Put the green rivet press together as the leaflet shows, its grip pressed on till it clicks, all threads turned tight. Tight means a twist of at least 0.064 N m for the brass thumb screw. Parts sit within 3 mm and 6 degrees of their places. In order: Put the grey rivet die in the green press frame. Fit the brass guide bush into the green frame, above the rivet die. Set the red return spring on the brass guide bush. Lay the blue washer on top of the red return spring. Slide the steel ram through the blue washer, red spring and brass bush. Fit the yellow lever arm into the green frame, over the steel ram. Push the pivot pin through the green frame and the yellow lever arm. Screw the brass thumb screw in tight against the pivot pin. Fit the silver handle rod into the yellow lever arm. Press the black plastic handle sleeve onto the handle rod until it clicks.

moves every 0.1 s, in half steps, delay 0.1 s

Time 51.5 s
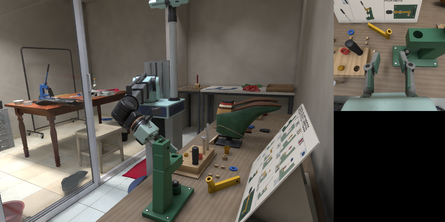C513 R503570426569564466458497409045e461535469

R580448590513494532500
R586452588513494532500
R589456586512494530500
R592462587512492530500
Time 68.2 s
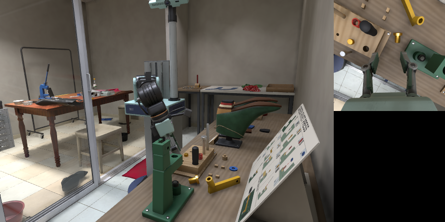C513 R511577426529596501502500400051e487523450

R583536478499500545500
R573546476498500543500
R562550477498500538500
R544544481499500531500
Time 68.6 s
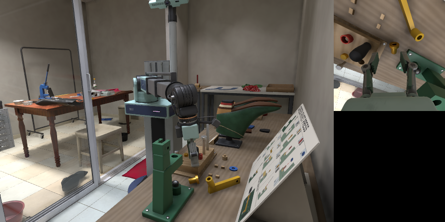C513 R522583422507600500502500400051e511527446

R527532487499500521500
R513516494499500512500
R505508497
hold
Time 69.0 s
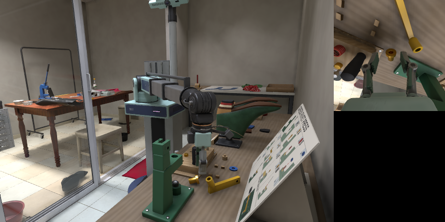C513 R525587420497600500502500400052e519530444

hold
R500500500
hold
R499510498
R495530494501504497500
R494544492500506496500
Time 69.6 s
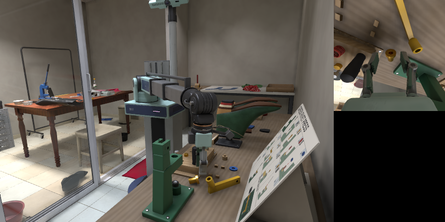C513 R525589420498600500502500400051e519532444

R495550494
R497538499
hold
hold
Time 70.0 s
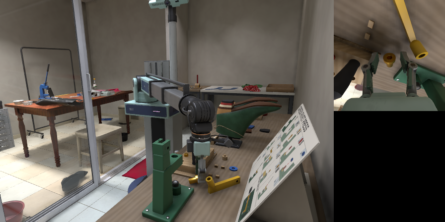C513 R524596419499600500500500400052e518538443

hold
R500500500
hold
R500500500500500500460
R500500500500500500460
R500500500500500500460
R500500500500500500460
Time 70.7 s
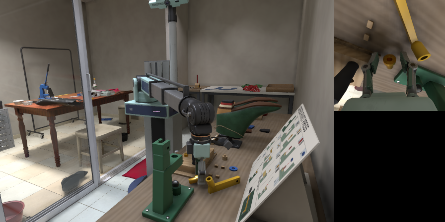C513 R524596419499600500500500400044e518538443

R500500500500500500466
hold
R500498500
R500482500500502496500
R500464500499502489500
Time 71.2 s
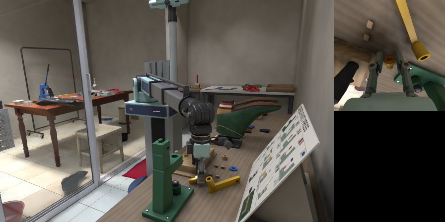C513 R524596419500600500499500400030e517538443

R498442496498504477500
R495428494494506465500
R490420489495506456500
R486418489494506454500
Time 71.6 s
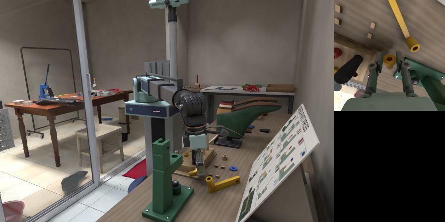C513 R524585419517599498496498400030e508529444

R482420484496506453500
R479420483496508453500
R475422481496508453500
R472422478493508452500
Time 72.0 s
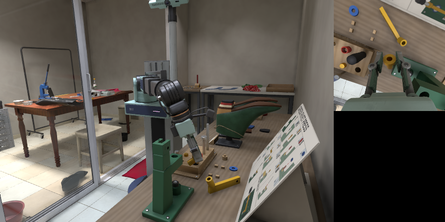C513 R521571416542590494491497400030e492521444

R469424477493506452500
R466428474493506452500
R463430473496506453500
R459432471496508453500
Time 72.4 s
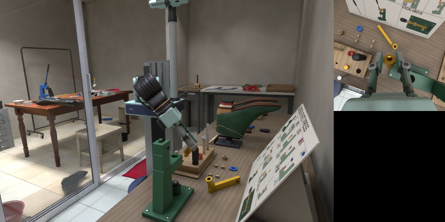C513 R515559412565575489487496401030e476518443

R456434468496508453500
R452440465494508454500
R447456463493508452500
R444476462493508452500
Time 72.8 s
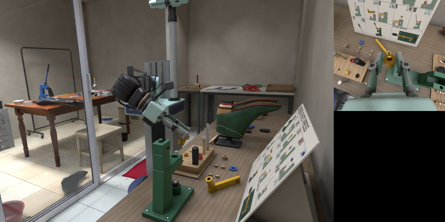C513 R507548406582554483481498402030e461519441

R451510468494506454500
R467536476496506458500
R482548486496504469500
R493544494497504479500
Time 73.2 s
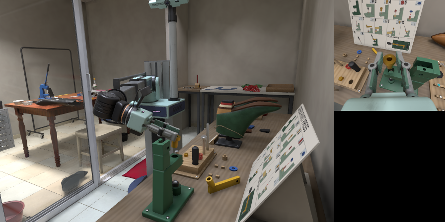C513 R501552401592532479478500403030e450534438

R497528499
hold
R500504500
hold
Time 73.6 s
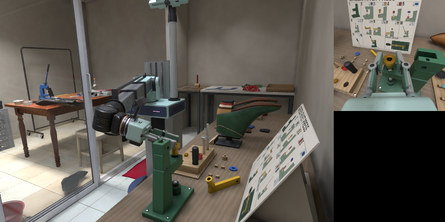C513 R500556401593528478477500403030e449539439

hold
R501504502
R499508503
R499512503
R498512501
R500512500
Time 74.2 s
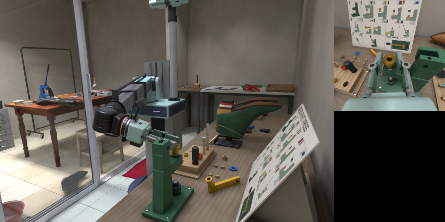C513 R500557401593528478477500403030e449540439

R500512500
hold
hold
hold
